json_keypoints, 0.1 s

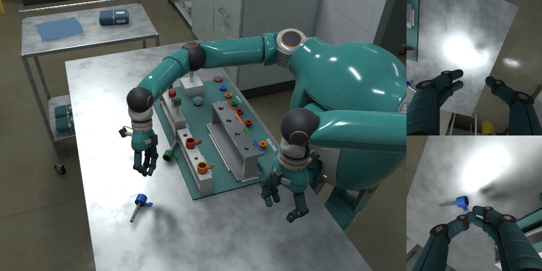R 617 -224 92, 13 19 -97, -85 -49 -21, 0, tips 0 -5 144, 12 5 145, -12 4 145. L 481 197 253, 1 0 -100, 2 100 0, 40, tips 0 29 146, 12 -28 147, -12 -28 147. Base. Camera 942 547 945, -43 -62 -65, -82 57 0
{"right": {"points": [600.9, -247.0, 209.0, 625.4, -218.8, 94.5, 608.5, -228.6, 90.2], "thumb": [0.0, -5.4, 143.5], "index": [11.5, 4.8, 145.3], "middle": [-11.5, 4.0, 145.4]}, "left": {"points": [479.2, 196.9, 372.9, 481.4, 226.5, 252.8, 480.4, 166.6, 253.0], "thumb": [0.0, 29.1, 145.7], "index": [11.5, -27.8, 146.6], "middle": [-11.5, -27.8, 146.6]}, "base": [0.0, 0.0, 0.000]}

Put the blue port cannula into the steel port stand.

{"right": {"points": [612.9, -213.8, 203.8, 652.7, -191.5, 89.3, 607.1, -223.4, 81.1], "thumb": [0.0, -28.5, 145.8], "index": [11.5, 27.0, 146.4], "middle": [-11.5, 26.2, 146.6]}, "left": {"points": [480.6, 198.5, 372.4, 480.8, 228.7, 252.4, 481.1, 168.5, 252.4], "thumb": [0.0, 29.0, 145.8], "index": [11.5, -27.9, 147.0], "middle": [-11.5, -27.9, 147.0]}}
